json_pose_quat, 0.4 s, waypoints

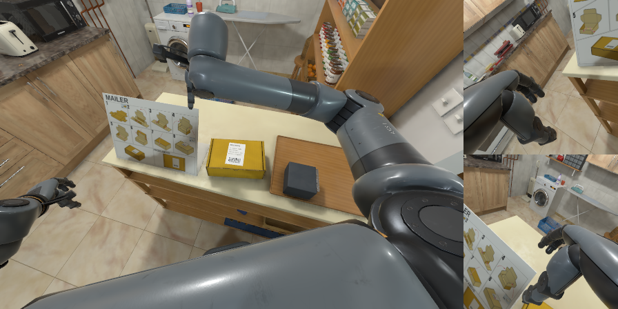R 581 19 1184, 6 30 -95, 99 -12 3, 81, tips 17 -2 124, 28 96 125, 6 95 125, -17 95 121. L 419 482 964, 15 8 -98, -85 -49 -17, 60, tips 17 -8 124, 27 -85 125, 6 -85 125, -16 -86 121. Base. Head -12 55. Camera 121 -15 1478, 56 -12 -82, -21 -98 0
{"right": {"position": [0.581, 0.019, 1.184], "rotation": [0.091, -0.737, -0.658, -0.125], "gripper": 0.081, "thumb": [0.017, -0.002, 0.124], "index": [0.028, 0.096, 0.125], "middle": [0.006, 0.095, 0.125], "ring": [-0.017, 0.095, 0.121]}, "left": {"position": [0.419, 0.482, 0.964], "rotation": [0.075, -0.862, 0.499, -0.045], "gripper": 0.060, "thumb": [0.017, -0.008, 0.124], "index": [0.027, -0.085, 0.125], "middle": [0.006, -0.085, 0.125], "ring": [-0.016, -0.086, 0.121]}, "base": [0.000, 0.000, 0.000], "head": [-0.209, 0.959]}

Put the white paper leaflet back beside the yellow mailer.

{"right": {"position": [0.576, -0.079, 1.180], "rotation": [0.023, -0.687, -0.723, -0.074], "index": [0.028, 0.095, 0.125], "middle": [0.006, 0.096, 0.124]}, "left": {"index": [0.027, -0.085, 0.124], "middle": [0.006, -0.086, 0.125]}, "head": [-0.212, 0.957]}
